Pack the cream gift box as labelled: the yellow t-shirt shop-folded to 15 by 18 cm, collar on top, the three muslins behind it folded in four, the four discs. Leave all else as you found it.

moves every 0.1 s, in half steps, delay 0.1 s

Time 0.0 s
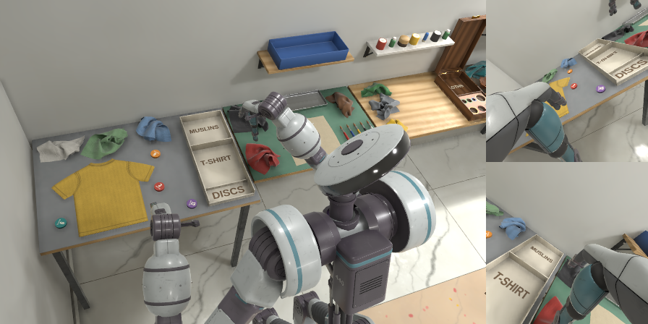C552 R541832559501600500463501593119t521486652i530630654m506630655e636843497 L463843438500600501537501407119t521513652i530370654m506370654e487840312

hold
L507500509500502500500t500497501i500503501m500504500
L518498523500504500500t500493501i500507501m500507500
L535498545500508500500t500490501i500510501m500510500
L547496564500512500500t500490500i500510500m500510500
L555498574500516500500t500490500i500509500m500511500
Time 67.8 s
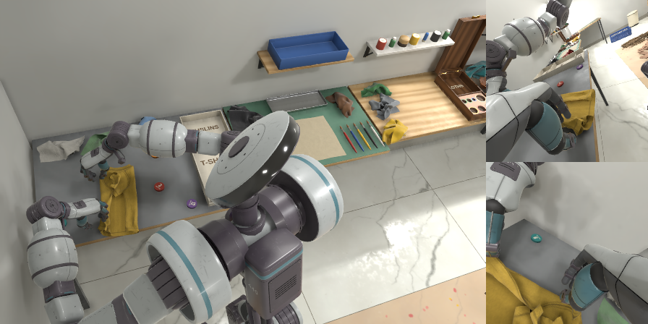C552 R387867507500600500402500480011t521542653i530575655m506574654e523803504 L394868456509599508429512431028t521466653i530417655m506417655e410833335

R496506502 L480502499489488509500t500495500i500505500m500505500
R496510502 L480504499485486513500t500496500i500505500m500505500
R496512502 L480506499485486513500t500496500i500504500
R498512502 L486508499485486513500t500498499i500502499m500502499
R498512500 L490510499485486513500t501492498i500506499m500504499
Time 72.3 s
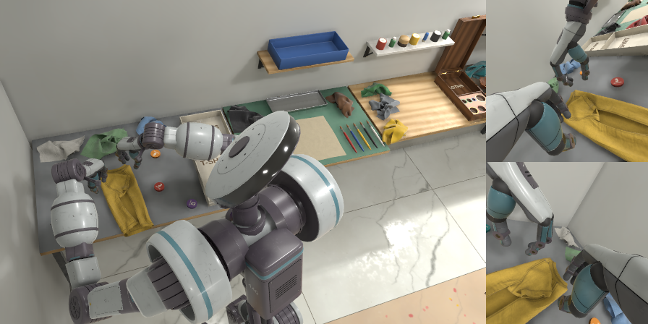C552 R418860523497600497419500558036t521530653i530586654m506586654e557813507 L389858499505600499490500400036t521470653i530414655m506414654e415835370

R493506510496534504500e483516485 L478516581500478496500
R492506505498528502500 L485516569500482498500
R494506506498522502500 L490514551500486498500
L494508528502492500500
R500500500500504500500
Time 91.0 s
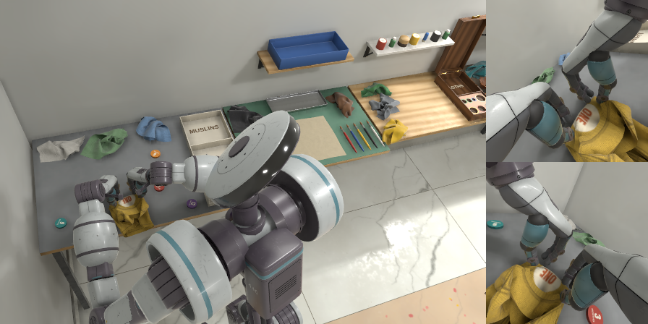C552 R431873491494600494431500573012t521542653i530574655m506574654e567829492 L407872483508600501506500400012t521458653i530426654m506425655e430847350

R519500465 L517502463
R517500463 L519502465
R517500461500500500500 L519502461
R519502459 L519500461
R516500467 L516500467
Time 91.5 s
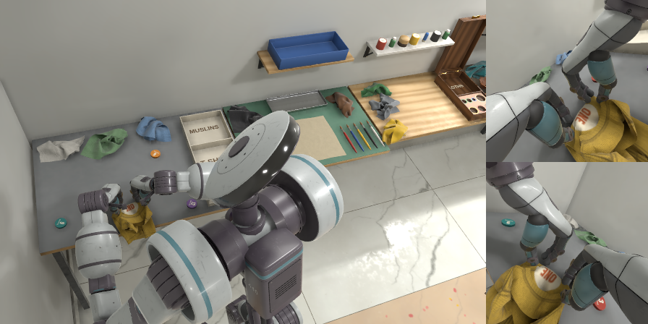C552 R436873481493600494431500573012t521542653i530574655m506574654e570832490 L412872473508600501506500400012t521458653i530426654m506425655e433848340

R512500477 L512500477
R505500488 L505500486
hold
R500500500
hold
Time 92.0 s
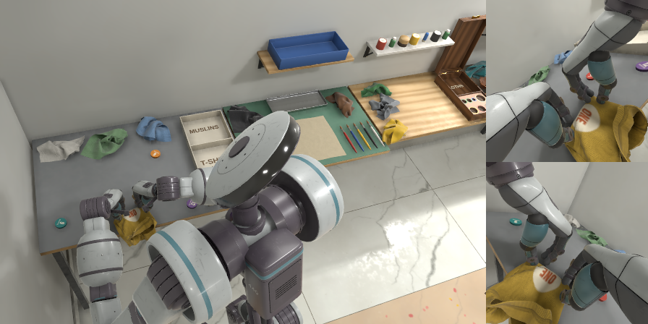C552 R437873478494600494431500573012t521542653i530574655m506574654e571833488 L413872469508600501506500400012t521458653i530426654m506425655e434848337

hold
hold
hold
hold
hold
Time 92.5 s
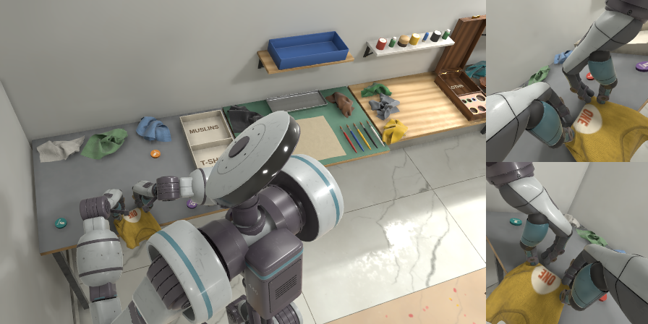C552 R437873478494600494431500573012t521542653i530574655m506574654e571833488 L413872469509600501506500400012t521458653i530426654m506425655e434848337

hold
hold
hold
hold
hold
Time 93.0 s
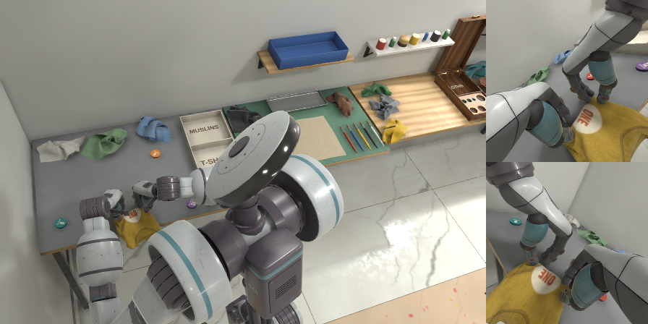C552 R437873478494600494431500573012t521542653i530574655m506574654e571833488 L413872469509600501506500400012t521458653i530426654m506425655e434848337

hold
hold
hold
hold
hold
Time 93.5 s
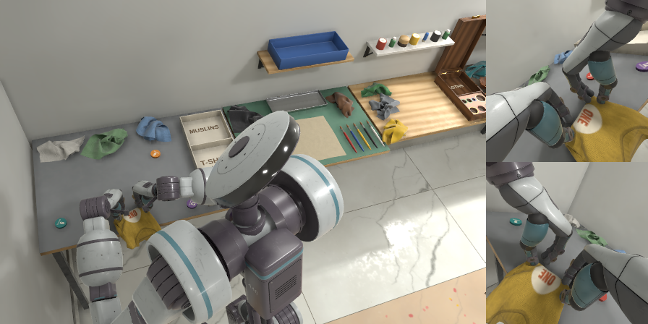C552 R437873478494600494431500573012t521542653i530574655m506574654e571833488 L413872469509600501506500400012t521458653i530426654m506425655e434848337

hold
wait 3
R498502500500498500500t500499500i500502500m500502500
R498504502t500495500i500505500m500505500e503494508
R498506504498496502500t500492500i500508500m500508500
R498508506498494502500t500491500i500509500m500509500
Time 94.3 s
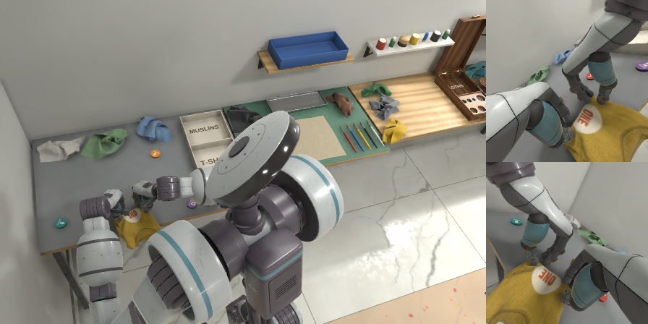C552 R437874478494600494430500572018t521539653i530577654m506577654e571832489 L413872469509600501506500400012t521458653i530426654m506425655e434848337

R495508508
R493506508
R491504507500500502500
R492506505t500499500
R496508504
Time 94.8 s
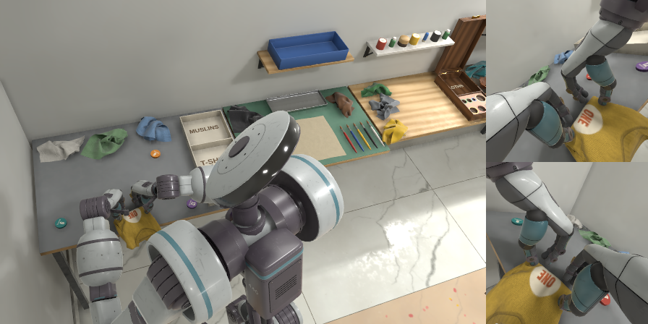C552 R435875480493599493429500570033t521531653i530585654m506585654e571832490 L413872469509600501506500400012t521458653i530426654m506425655e434848337

R498508502
R498508502
R498506502
hold
R500502500
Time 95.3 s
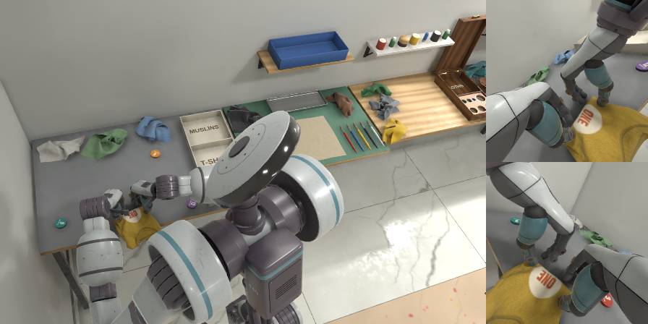C552 R435877480492599493429500570034t521531653i530585654m506585654e571832489 L413872469509600501506500400012t521458653i530426654m506425655e434848337

R500502500
hold
Rt501500500
hold
Lt500502500i500499500m500499500
L500496500500496498500t500505500i500495500m500495500e508506505
L498492498500494496500t500508500i500492500m500492500e510506503
L500492496500492496500t500509500i500491500m500491500
L500494494500492496500
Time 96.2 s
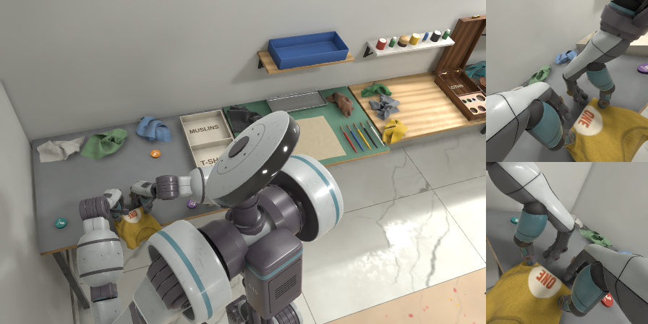C552 R435877480492599493429500570034t522531653i530585654m506585654e571832489 L413871469511599501510500400030t521467653i530417654m506416655e435848337

L505502492
L505508492
L502512494
L500516498
L500516500
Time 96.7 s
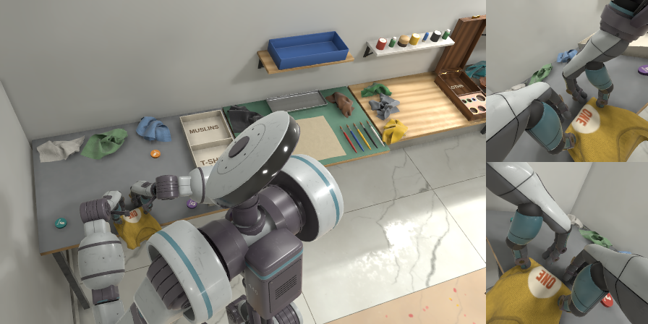C552 R435877480492599493429500570034t522531653i530585654m506585654e571832489 L414873468512599501511500401033t521469653i530415654m506415655e437849335

L500518502
Rt500500499 L500516502
L500512502
hold
Rt499500500 L500504500t501501500
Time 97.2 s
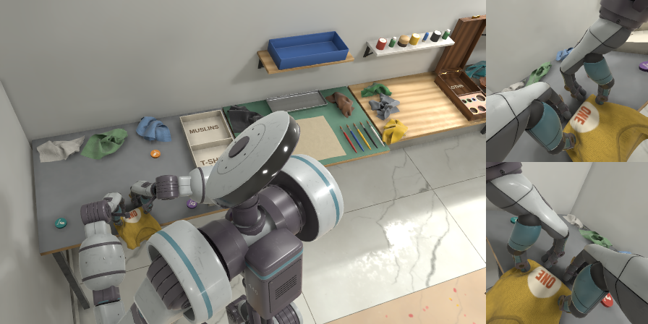C552 R435877480492599493429500570034t521531652i530585654m506585654e571832489 L414876468512599501511500401034t521469653i530415654m506415655e437849335

Rt499500501
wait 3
R500504500
hold
R500504500
Lt500501500
hold
Rt500499500
hold
hold
Rt500504500i500497500m500497500 Lt500498500i500503500m500504499
Rt500505500i500495500m500495500 Lt500496500i500504500m500506500
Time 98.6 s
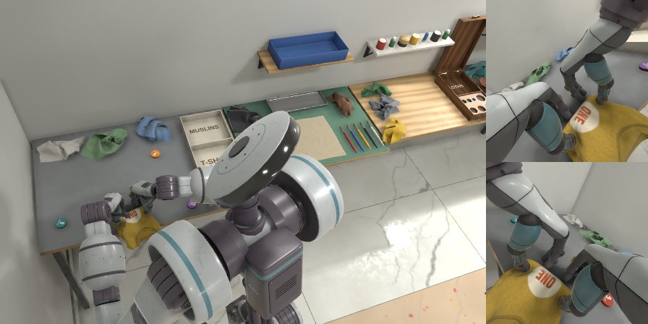C552 R435877480493599492429500570032t521531653i530584654m506584654e571832489 L414876468512599501511500401033t521469653i530416654m506416655e437849335

Rm500495500 L500502502i500504500
Rt500505500i500495500m500495500 Lt500496500i500504500m500505500
Rt500504500i500495500m500495500 Lt500496500i500504500m500505500
Rt500504500i500495500m500495500 Lt500496500i500505500m500505500
Rt500505500i500495500m500495500 Lt500496500i500505500m500505500
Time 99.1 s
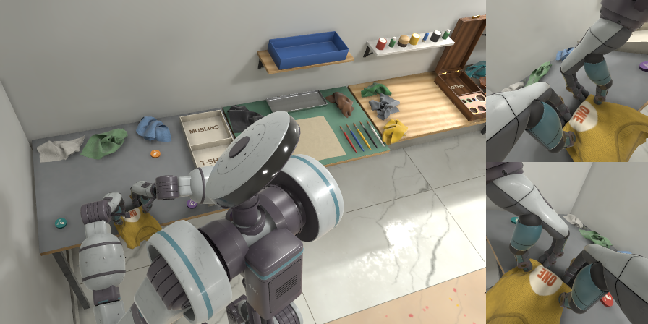C552 R435877480493599492429500570018t521537653i530576655m506576655e571832489 L414876468512599501511500401021t522464653i530423655m506425655e437849336

Rt500505500i500495500m500495500 Lt500496500i500505500m500505500
Rt500506500i500495500m500495500 Lt500495500i500505500m500505500
Rt500506500i500494500m500495500 Lt500495500i500505500m500505500
Rt500507500i500494500m500495500 Lt500495500i500506500m500506500
Rt500507500i500494500m500494500 Lt500494500i500506500m500506500
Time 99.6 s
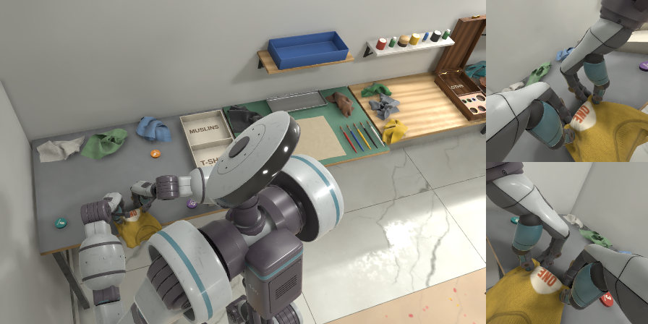C552 R435877480492599492429500570005t522543654i530569655m506568655e571832489 L414876468512599501511500401008t522460654i530430655m506433655e437849336

Rt500508499i500493499m500494499 Lt500493500i500507500m500506500
Rt500503498i500492498m500493499 Lt499492499i500507499m500506499
Rt500512496m500496498 Lt499495499i500505499m500502499
Rt501524492i499486494m501493496 Lt501483495i499511496m501506497
Rt503535487i498479491m501490494 Lt502471489i499518492m501510495
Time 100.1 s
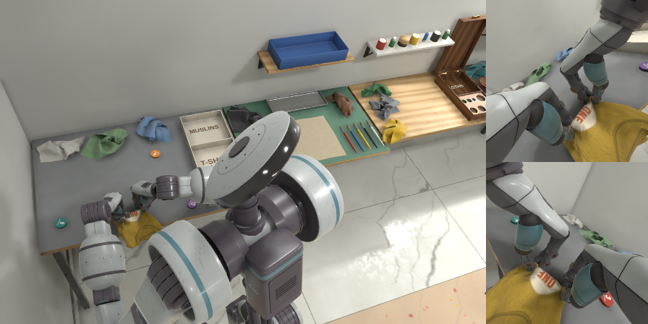C552 R435877480492599493429500570000t522544654i530565655m506565655e571832489 L414876468512599501511500401001t522457654i530435655m506437655e437849336

Rt503537485i498477490m501489494 Lt503464485i498523489m501513493
Ri496478490
Li497521490
R500504502 L498504502m502509495
Li497522490
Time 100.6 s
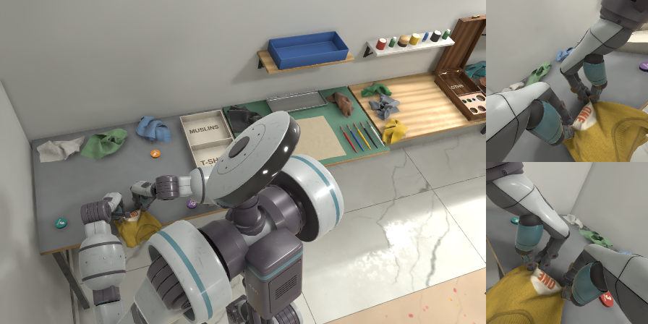C552 R435877480492599493429500570000t520548654i530565655m505563654e571832489 L414876468512599501511500401000t521456654i529436655m505440654e437849336

L498504502
R500504502 L498504502
hold
R500504504 L498504502
L500504504
hold
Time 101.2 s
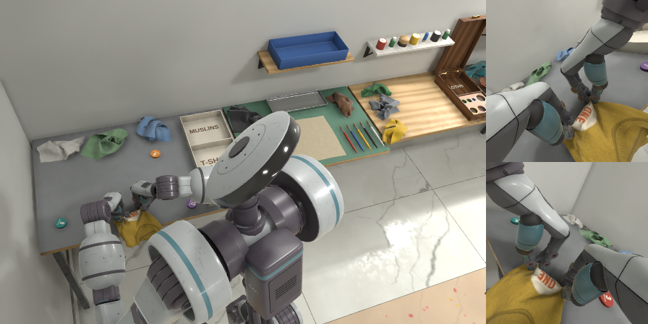C552 R435877480492599493429500570000t520548654i530565655m505563654e571832489 L414876469512599501511500401000t522456654i531437655m506440654e437849336

L498504502
R500504502
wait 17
R500500504 L498500504
R498496506 L498496506
R497488508 L495490510
R497484508 L495486512
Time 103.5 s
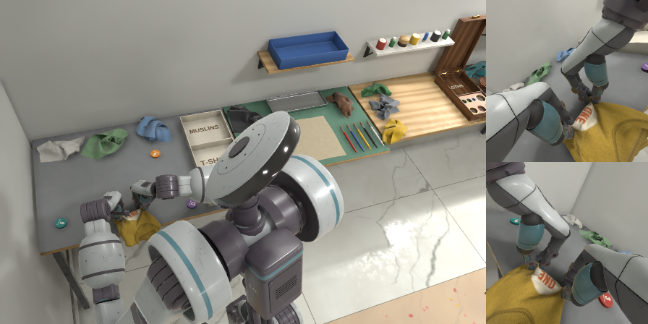C552 R434876481492599493429500570000t520548654i530565655m505563654e571832490 L413875470512599501511500401000t522456654i531437655m506440654e436849337

R497480510 L493482512
R497480510 L495482512
R497478510 L493480512
R497480508 L495482514
R497484508e495488512 L495486510
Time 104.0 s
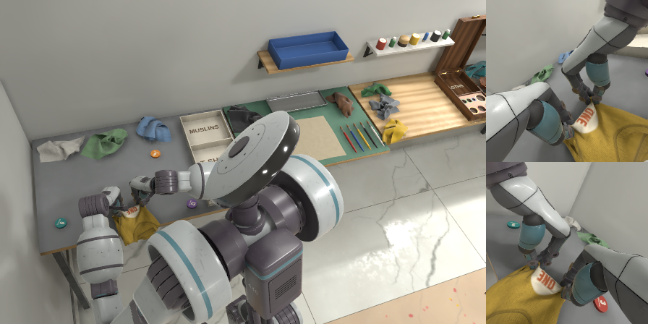C552 R434871483492599493429500570000t520548654i530565655m505563654e570830492 L412870473512599501511500401000t522455654i531437655m506440654e434848341

R500490506 L497490508
R500494504
hold
hold
L498498500
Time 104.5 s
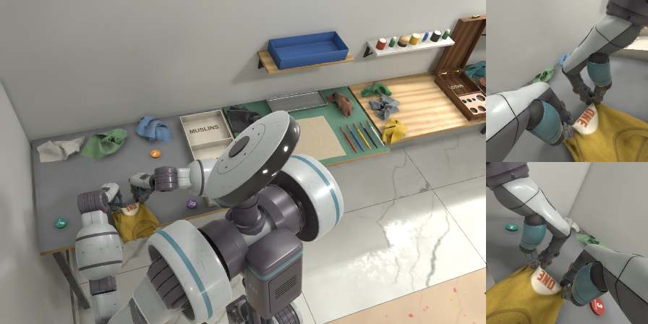C552 R433870484492599493429500570000t520548654i530565655m505563654e569829493 L411868474512599501511500401000t522455654i531437655m506440654e433848343

hold
hold
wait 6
R498494506 L497496508
R495488514 L495488516
R492478525 L490478525
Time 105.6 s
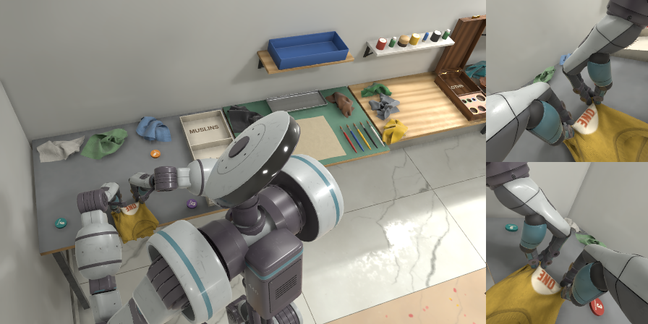C552 R433868486492599493429500570000t520548654i530565655m505563654e569829493 L411867476512599501511500401000t522455654i531437655m506440654e433848344

R492472531 L490474531
R494466532 L489466535500502500500
R496464528 L492464531
R498460524500502500500 L494460526
R499456520 L496458522e492494533
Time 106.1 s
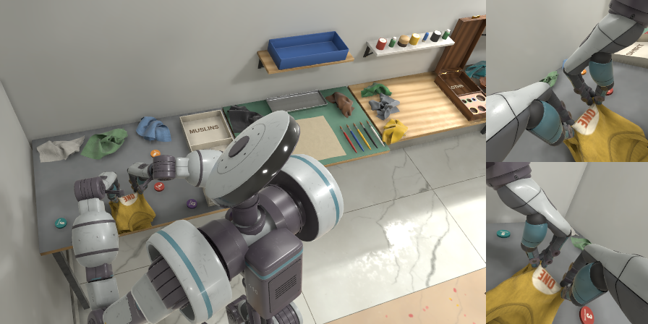C552 R431859493492599493429500571000t520548654i530565655m505563654e567825497 L409858484512599501510500401000t522455654i531437655m506440654e428846354

R503454514 L499452518502502500500
R505448514502502500500e496478522 L503446516
R507438515504502500500 L505440514504502502500
R509434513504502500500 L507436515
R511434511502502500500 L509434513502502502500
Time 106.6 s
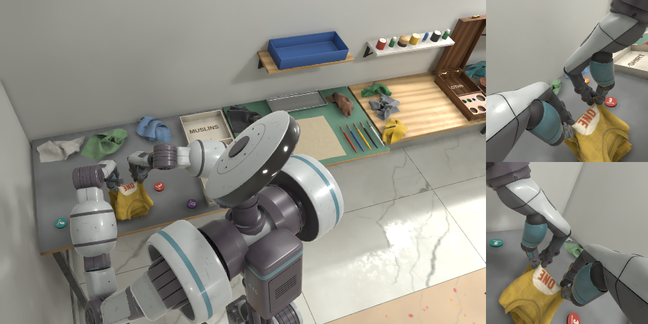C552 R432846496492600495430498572000t520548654i530565655m505563654e566820502 L409845487511599503509502400000t522455654i531437655m506440654e425843361

R515436511502502500500 L513434513502502500500
R517442513502502500500 L517440513504504500500
R519448511504502502500e509478521 L519448513
R523458512 L521458514502502502500
R525466510502502500500 L525466514502502502500
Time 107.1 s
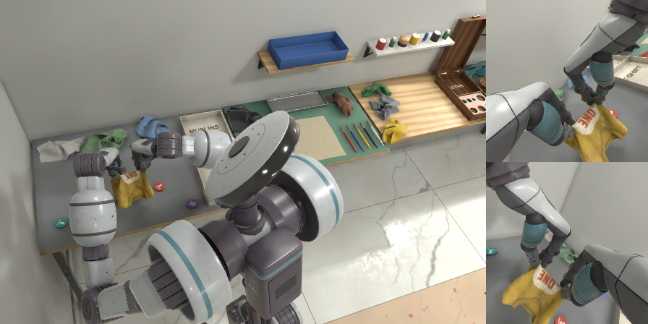C552 R437832499490599498432495573000t520548654i530565655m505563654e568815506 L414830491510599506507505400000t522455654i531437655m506440654e422841368

R533472514502502500500 L531470514
R539474515502502500500 L537476515502504500500
R549478518502502500500 L545478519
R555478520502504500500 L552478524502504500500
R562480525502504500500e564478509 L560480526502502500500e525504536
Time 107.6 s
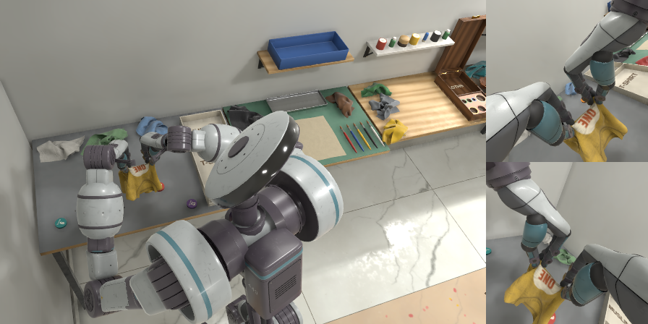C552 R447826503489599500433493574000t520548654i530565655m505563654e577812508 L424825495509599507505507400000t522455654i531437655m506440654e424840375

R566482525502502500500e574474509 L566482527502502502500e529506536
R572484527502502500500e582470506 L574484527504502502500
R578488530502502500500e588470502 L576486530
R584490530502502500500e598466499 L582488532502502500500e496490530
R584494530502502500500e601462495 L582492532502504500500e490486527
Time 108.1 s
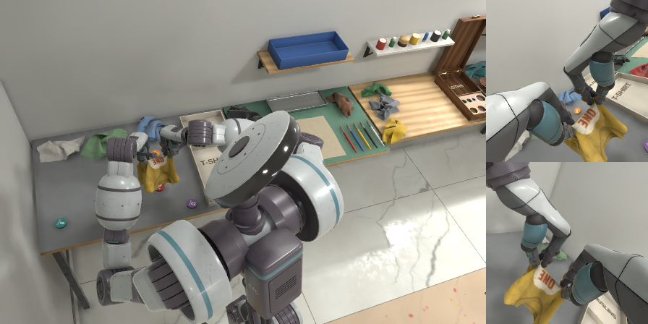C552 R468822511489599502435491576000t520548654i530565655m505563654e598805509 L444821503508599509503509400000t522455654i531437655m506440654e430841384

R572494527502502500500 L568494527e498490524
R553498520 L553498520502502500500e503494518
R529500510 L527500512e493494510
Le492496501
L498502500
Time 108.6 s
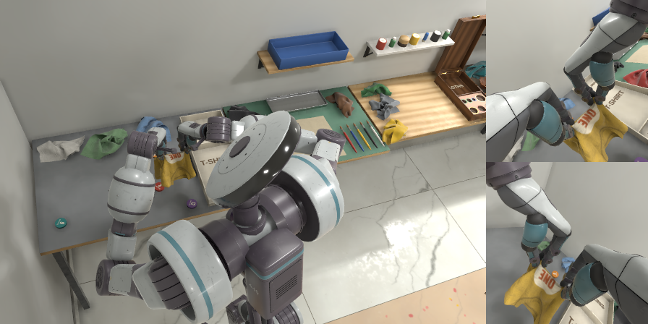C552 R477822514488599503436490576000t520548654i530565655m505563654e612799508 L454820507508599510502510400000t522455654i531437655m506440654e429839388

hold
hold
hold
hold
hold
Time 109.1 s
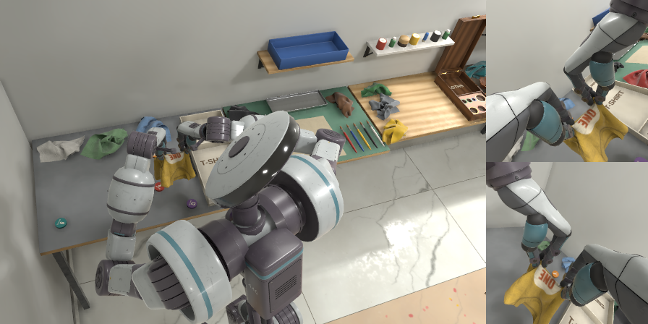C552 R477822514489599503436491576000t520548654i530565655m505563654e611799508 L453820507508599510502510401000t522455654i531437655m506440654e429839388

hold
hold
hold
hold
hold
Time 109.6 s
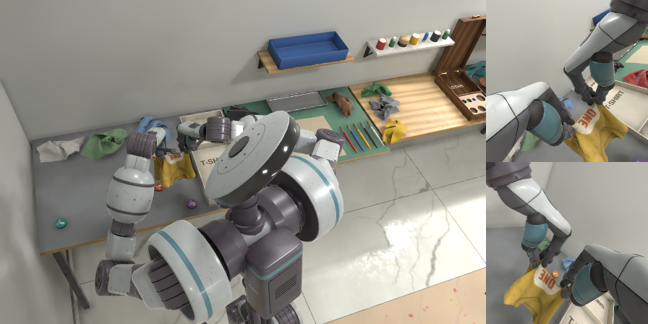C552 R477822514489599503436491576000t520548654i530565655m505563654e611799508 L453820507508599510502510401000t522455654i531437655m506440654e428839388

hold
hold
hold
hold
R516500501498502500500 L514500501498500498500
R534500502496502498500 L532500502494502498500e487488513
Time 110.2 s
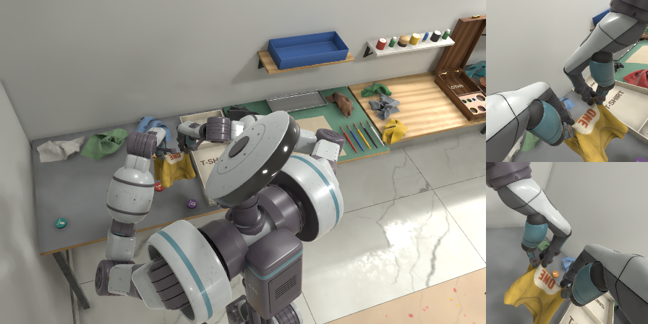C552 R477822514489599502436491576000t520548654i530565655m505563654e612798508 L454820507509599510502510400000t522455654i531437655m506440654e429839388

R556500502492502497500 L554500502490502497500e478478522
R568498503488502497500 L564498503488502497500e470468530
R574500501486502495500 L572500503488502495500e477470534
R572500501486502495500 L570500503488502495500e475466538
R570502499486502495500 L568502501488502495500e481468541
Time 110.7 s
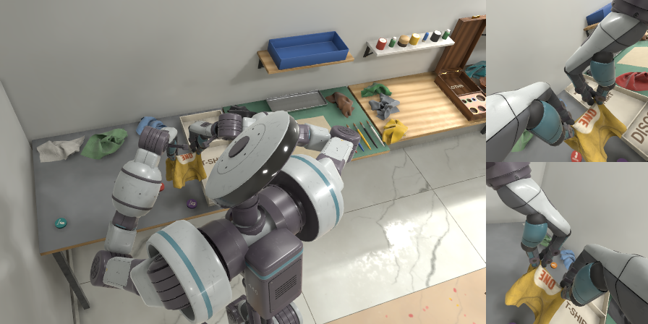C552 R492822514492600495437499578000t520548654i530565655m505563654e629787505 L468820507511599502500501400000t522455654i531437655m506440654e423832396

R570502501486502495500 L566500501486502495500e481466541
R568502499486502495500 L568500501486504495500e475456542
R566500499488502497500 L566500501488504495500e471450544
R568504497488500497500 L566504499488502495500e481460541
R570506497488500495500 L568504497490500495500e485460541
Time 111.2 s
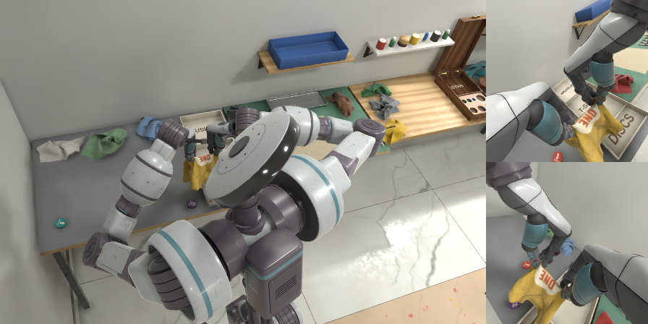C552 R511822513495598483439510578000t520548654i530565655m505563654e646770500 L487821507515598490498490401000t522455654i531437655m506440654e418822406

R574504497490500495500 L573502495490500497500e483452545
R575508495490500497500 L571506493490500497500e495462542
R571512495490500497500 L569512493490502495500e517486535
R563514495488502497500 L563514495490502495500e518488531
R550514498490502497500 L548514498490500495500e504478530
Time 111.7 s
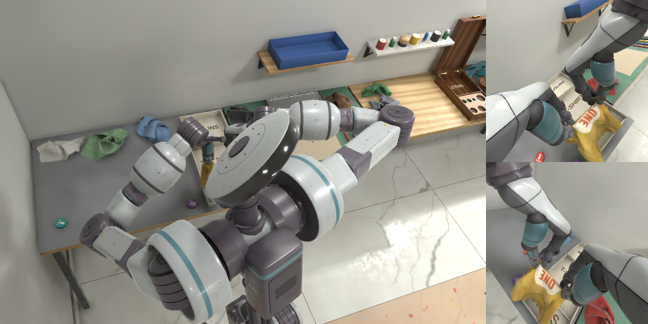C552 R527824512498597476439517577000t520548654i530565655m505563654e658744492 L503823505518597482497482402000t522455654i531437655m506440654e419815416

R536518501490500497500 L532516500492500497500e500480522
R518528501 L516526499494500498500
R506534500496500498500 L506534500
R502542500 L502542500
R502544500 L500544502
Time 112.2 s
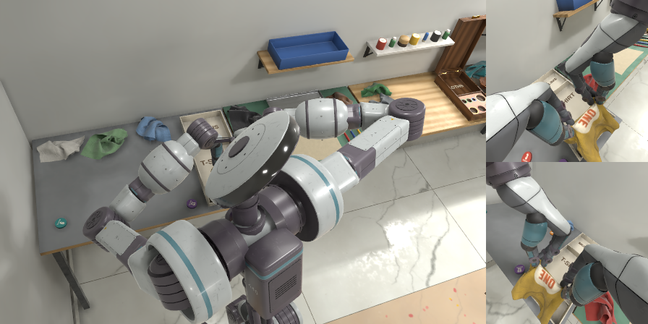C552 R533830511499596471440523577000t520548654i530565655m505563654e659741491 L509829505519595477497477403000t522455654i531437655m506440654e420815417

R500536506504500502500 L498536506504500500500
R497524516508500503500 L495526514506500500500
R492516527508500503500 L490516527508500503500
R487514539508500503500 L487514539510502503500
R484514553510500503500 L482512553510502503500
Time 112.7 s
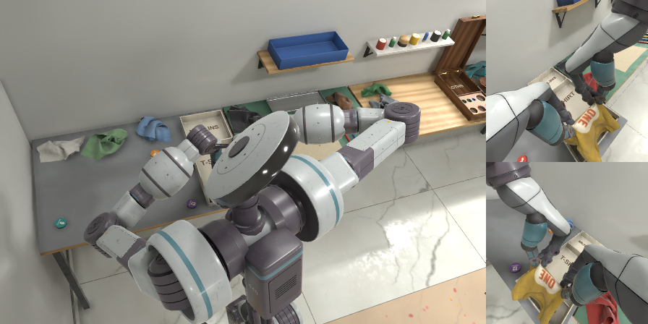C552 R532838515498597474440519577000t520548654i530565655m505563654e658746492 L508837509518596481497481402000t522455654i531437655m506440654e420816415

R482514559510500503500 L480514559510500503500
R482514559510500503500 L480512561510500503500e501488514
R482514557510500503500 L480514557510500503500
R484514553512500503500 L480516551512500505500
R485518547512500503500 L483520545512500505500
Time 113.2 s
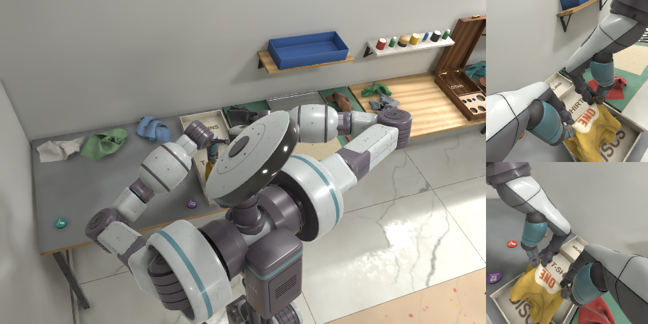C552 R527842531496598483439511579000t520548654i530565655m505563654e655757494 L503841524515598489497489401000t522455654i531437655m506440654e421814419

R487522543510500505500 L485522543510500503500
R487524541510500505500 L485524543510500503500
R487526541510500503500 L485528541510500503500
R487528539510500503500 L485530541510500503500
R487530539510502503500 L485530539510500503500
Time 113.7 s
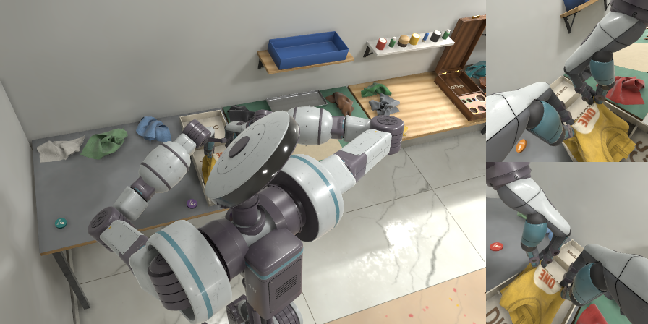C552 R523848541493599491439503579000t520548654i530565655m505563654e652766495 L499847535513599496497497400000t522455654i531436655m506440654e423815420

R489532537510500503500 L485530537512500503500
R490528529508500503500 L488528529510500503500e504502500
R494520524508500503500 L490522521
R495510512 L495510514504500502500
hold
